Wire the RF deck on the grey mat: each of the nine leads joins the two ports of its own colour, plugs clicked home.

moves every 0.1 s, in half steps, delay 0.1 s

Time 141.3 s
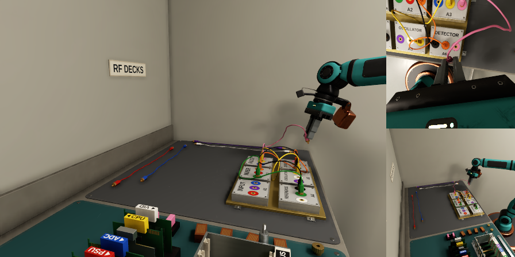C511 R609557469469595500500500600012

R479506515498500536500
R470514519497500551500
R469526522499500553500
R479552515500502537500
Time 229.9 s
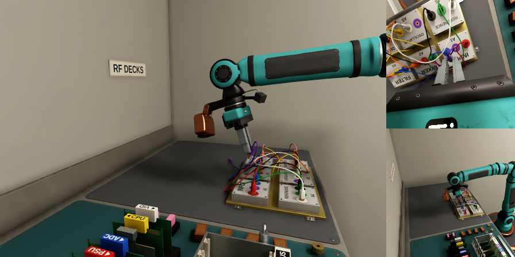C511 R545556423529594483450499413011

R526532461476500460500
R520556473482500471500
R511574487489500485500
R505572496496500495500
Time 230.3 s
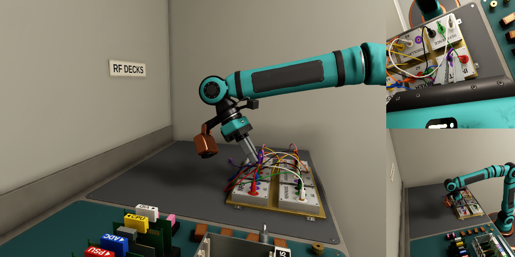C511 R549564416550581470451498413011

R502554499
R502534499
R502520499
R503512500
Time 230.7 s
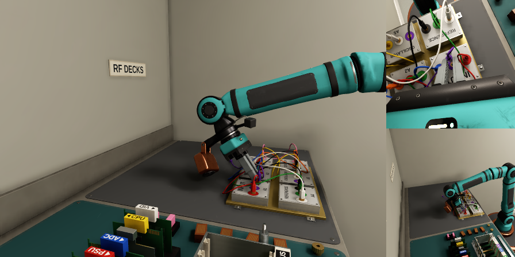C511 R549574416551580470451498413011

R503508500
hold
hold
R502502499
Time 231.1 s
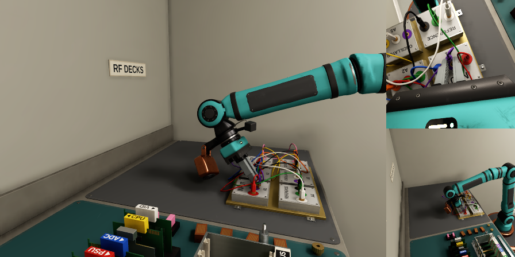C511 R549576416551580470451498413011

R502504499
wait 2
R502502499
R499498498
R488498497
R477498492
R467498489
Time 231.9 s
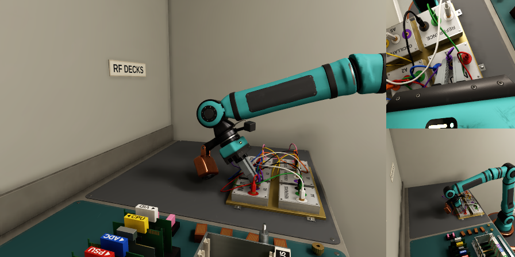C511 R548576415551581470451498413011

R467498489
R480498492
hold
R505498504
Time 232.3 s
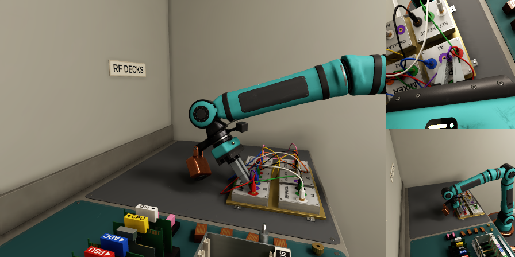C511 R543576414551581470451498413011

R515496511
R521496515
R523496515
hold
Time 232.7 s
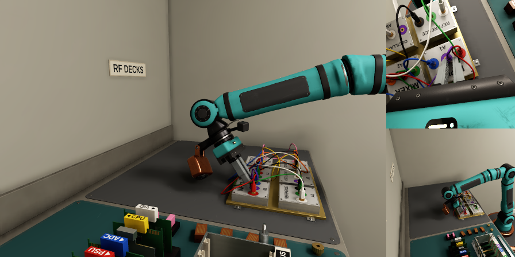C511 R544576415551581470451498413011

R508496504
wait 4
R503498500
hold
R504496499
hold
